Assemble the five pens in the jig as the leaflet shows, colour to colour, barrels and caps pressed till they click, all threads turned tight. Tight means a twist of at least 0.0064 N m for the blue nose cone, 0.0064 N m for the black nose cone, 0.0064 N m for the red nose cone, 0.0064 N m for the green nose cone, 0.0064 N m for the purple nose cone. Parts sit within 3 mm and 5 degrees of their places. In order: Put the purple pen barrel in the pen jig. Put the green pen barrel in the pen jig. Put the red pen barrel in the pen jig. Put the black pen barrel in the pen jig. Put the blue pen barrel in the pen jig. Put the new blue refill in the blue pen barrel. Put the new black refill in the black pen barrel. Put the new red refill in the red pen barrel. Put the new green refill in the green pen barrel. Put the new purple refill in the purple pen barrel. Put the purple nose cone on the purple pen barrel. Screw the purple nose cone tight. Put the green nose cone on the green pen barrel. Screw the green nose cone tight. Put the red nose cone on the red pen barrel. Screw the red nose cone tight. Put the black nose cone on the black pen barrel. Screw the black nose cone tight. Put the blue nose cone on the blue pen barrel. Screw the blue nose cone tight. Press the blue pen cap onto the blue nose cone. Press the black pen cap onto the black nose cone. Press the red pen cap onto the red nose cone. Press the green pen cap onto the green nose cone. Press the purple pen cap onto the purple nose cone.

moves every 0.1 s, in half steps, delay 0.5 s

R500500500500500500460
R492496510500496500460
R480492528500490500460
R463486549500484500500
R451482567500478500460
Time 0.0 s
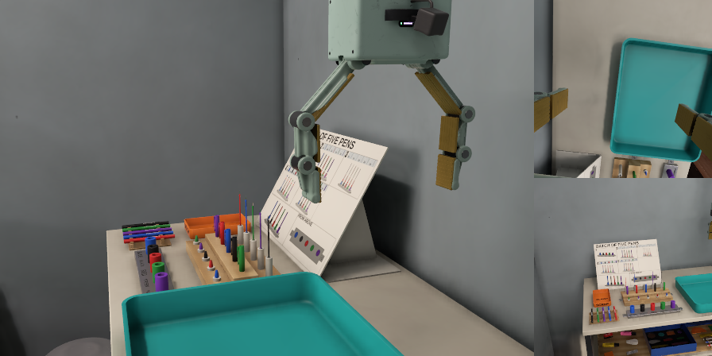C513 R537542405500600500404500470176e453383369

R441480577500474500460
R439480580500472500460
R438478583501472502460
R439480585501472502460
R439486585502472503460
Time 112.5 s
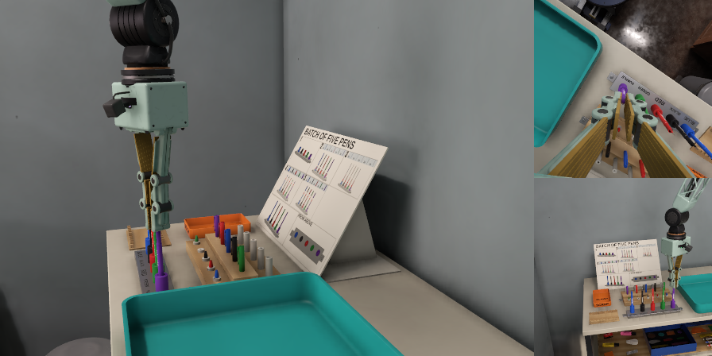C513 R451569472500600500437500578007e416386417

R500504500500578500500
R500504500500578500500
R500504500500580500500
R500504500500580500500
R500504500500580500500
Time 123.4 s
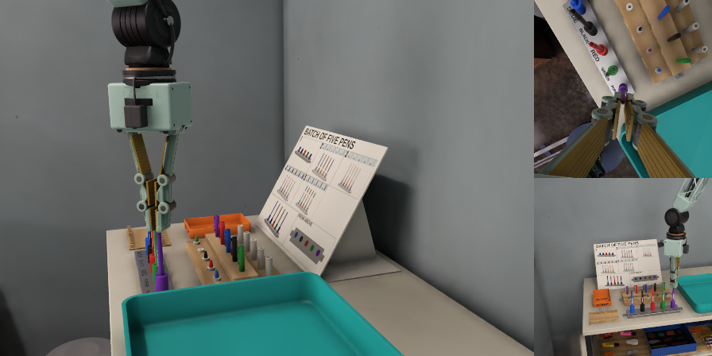C513 R451569472500600500595500468007e417386417

R498500501500490500500
R498500501500460500500
R500500500500432500500
R502500499500422500500
R500500500500422500500
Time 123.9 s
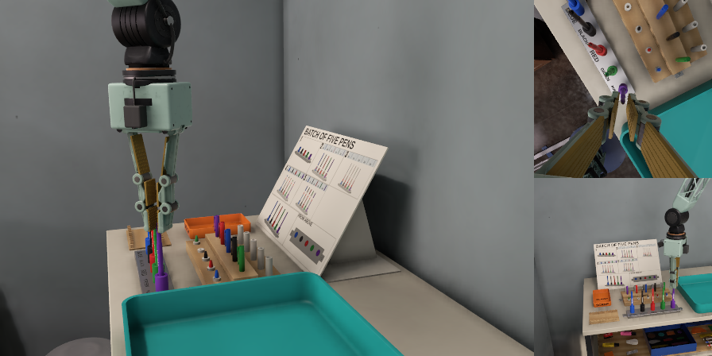C513 R451569472500600500595500467015e417386417

R500500500500422500500
R500500500500422500500
R500500500500422500500
R500500500500422500500
R500500500500422500500
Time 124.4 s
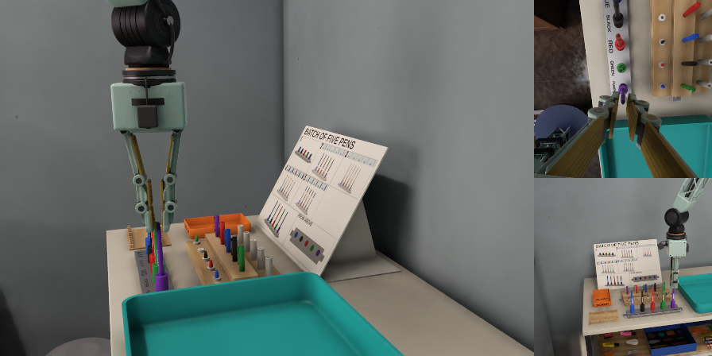C513 R451569472500600500598500518015e417386417

R500500500500422500500
R500500500500422500500
R500500500500422500500
R500500500500424500500
R500500500500424500500
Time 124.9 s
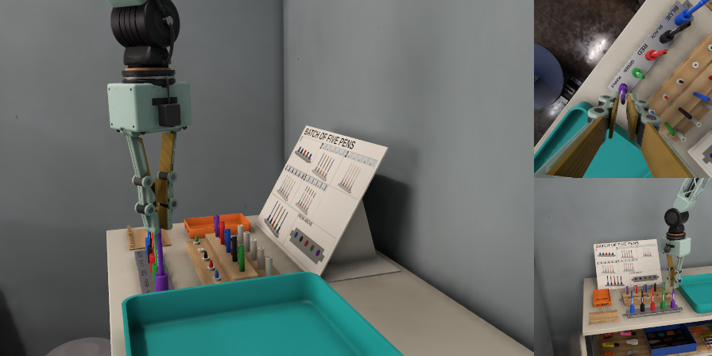C513 R451569472500600500559500580015e417386417

R500500500500422500500
R500500500500422500500
R500500500500422500500
R500500500500422500500
R500500500500422500500
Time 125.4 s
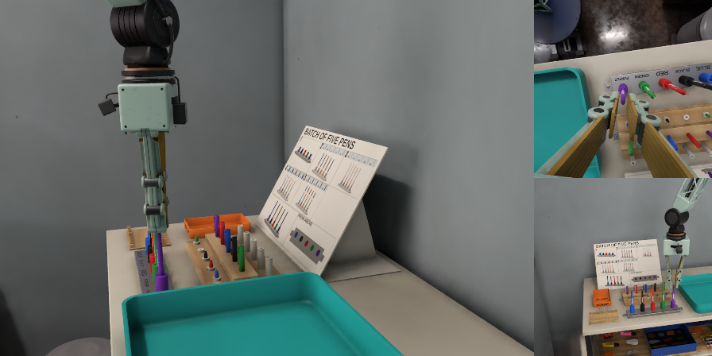C513 R451569472500600500496500600015e416386417

R500500500500422500500
R501500502500422500500
R501500502500422500500
R500500500500424500500
R499500498500422500500
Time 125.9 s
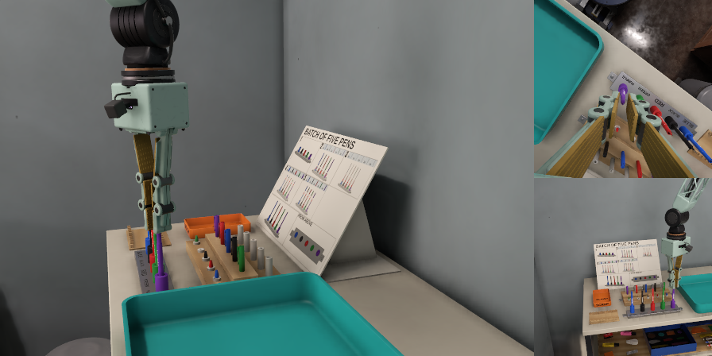C513 R451569472500600500423500564015e416386417

R500500500500422500500
R500500500500422500500
R500500500500422500500
R500500500500422500500
R500500500500422500500
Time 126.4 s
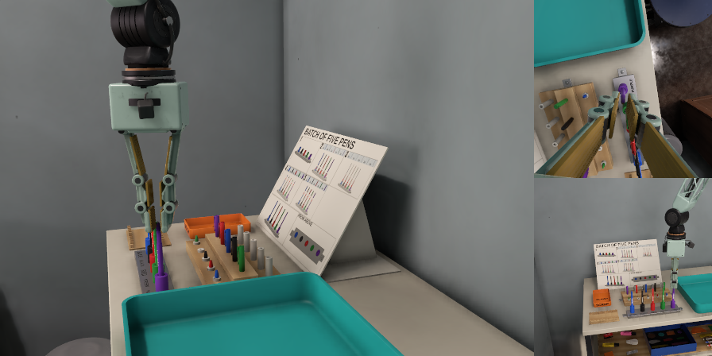C513 R451569472500600500400500495015e417386417

R500500500500422500500
R500500500500422500500
R500500500500422500500
R500500500500424500500
R500500500500432500500
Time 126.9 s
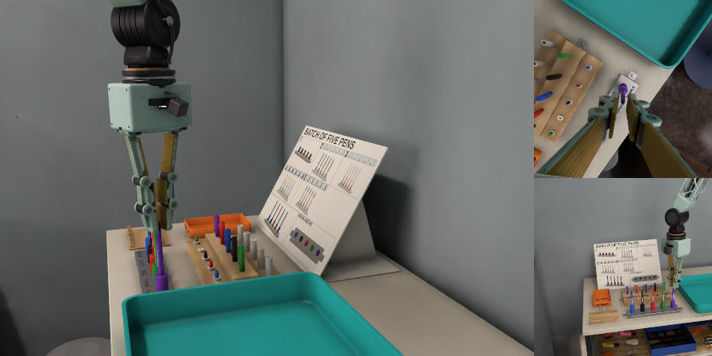C513 R451569472500600500431500428015e417386417

R500500500500452500500
R500500500500470500500
R500500500500484500500
R500500500500494500500
hold
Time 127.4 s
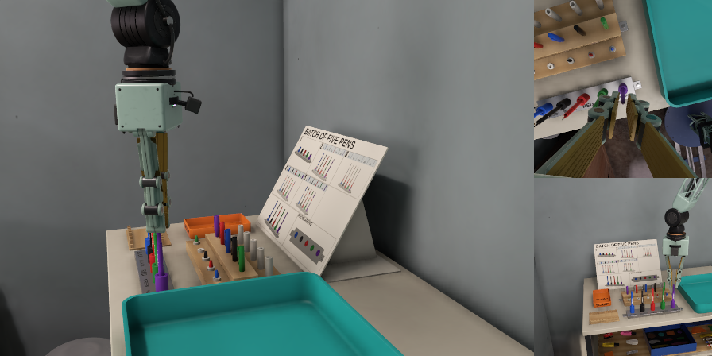C513 R451569472500600500498500400015e417386417

hold
R500500500500500500493
hold
hold
hold
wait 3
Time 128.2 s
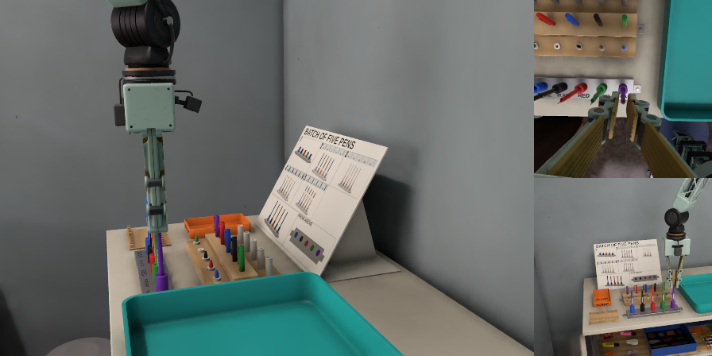C513 R451569472500600500519500402015e417386417

hold
R500500500500534500500
R500500500500568500500
R500500500500580500500
R500500500500582500500
R500500500500582500500
R500500500500580500500
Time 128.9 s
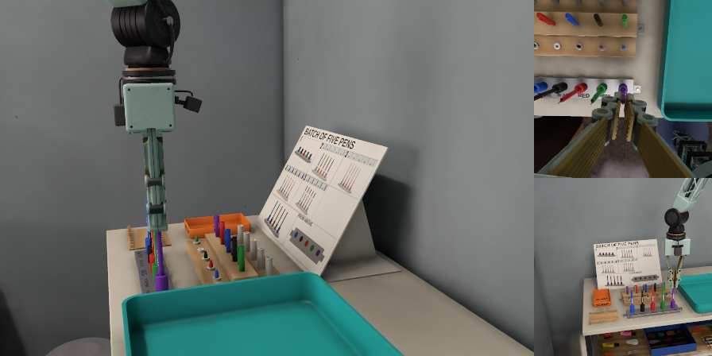C513 R451569472500600500516500401007e417386417

R500500500500580500500
R500500500500580500500
R500500500500580500500
R500500500500580500500
R500500500500580500500
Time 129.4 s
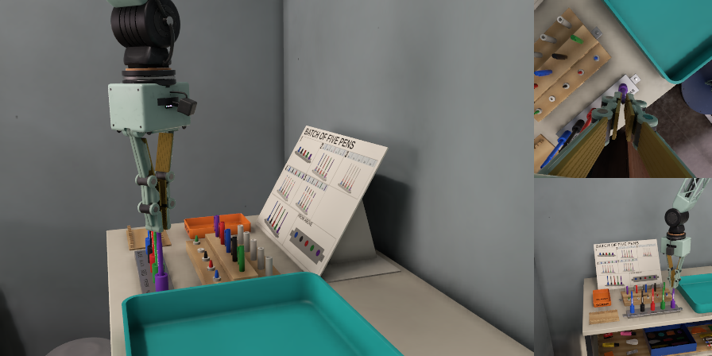C513 R451569472500600500449500414007e417386417

R500500500500580500500
R500500500500580500500
R500500500500580500500
R500500500500580500500
R500500500500580500500
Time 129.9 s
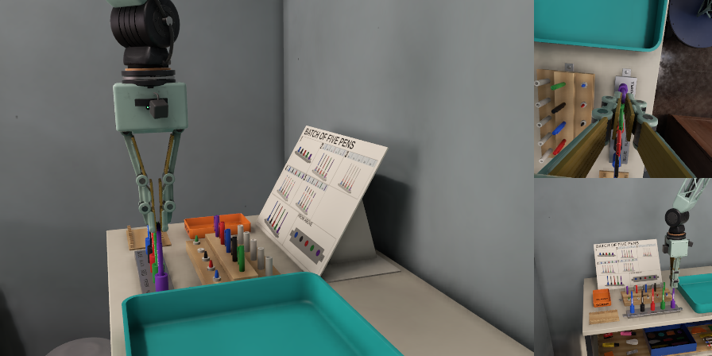C513 R451569472500600500402500482007e417386417

R500500500500580500500
R500500500500580500500
R500498500501580502500
R500498500501580502500
R500500500500580500500
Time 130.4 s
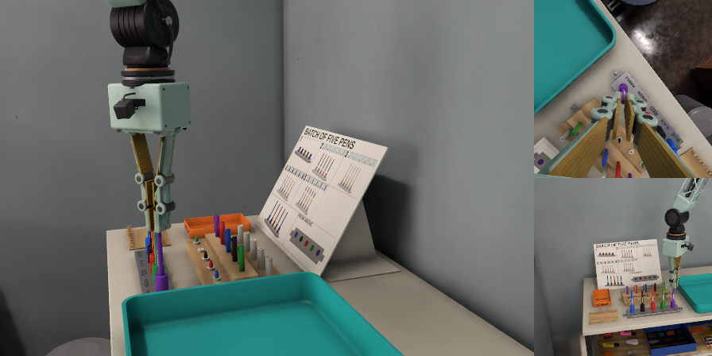C513 R451569472500600500417500556007e416386417

R498500501500580500500
R500500500500580500500
R500500500500580500500
R500500500500580500500
R500500500500580500500
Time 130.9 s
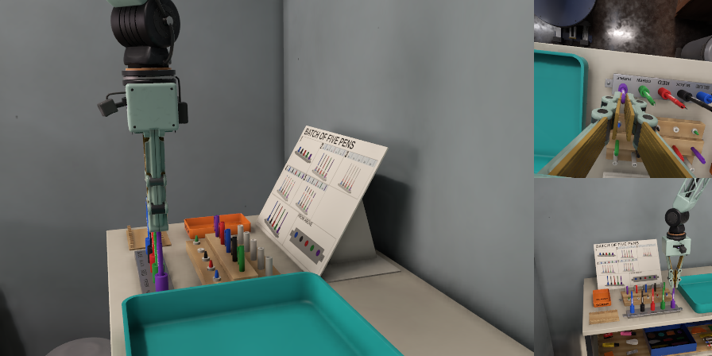C513 R451569472500600500472500596007e417386417

R500500500500580500500
R500500500500568500500
R500500500500548500500
R500500500500528500500
R500500500500514500500
